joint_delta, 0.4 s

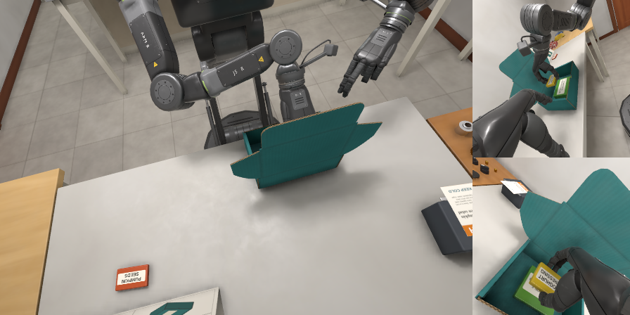R joints 52 -3 -69 95 13 -101 69, 425 118 916, -1 -1 -100, 100 6 -1, 44, tips 16 15 124, 24 74 125, 6 74 125, -10 43 56, -22 41 51. L joints 4 104 -33 126 134 -19 -64, 321 301 947, 11 -15 -98, -57 80 -19, 96, tips 15 13 123, 23 -102 126, 6 -106 126, -10 -40 66, -21 -39 60. Torso joints 334. Base. Camera 763 -57 1467, -49 -1 -87, 19 97 -12

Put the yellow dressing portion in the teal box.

R538504382431541592611485t501513498i499494499m500494499r500500500l500500500 L498499501500499501501500t500500501i500496498m500500500r500500500l500500501 B500500500
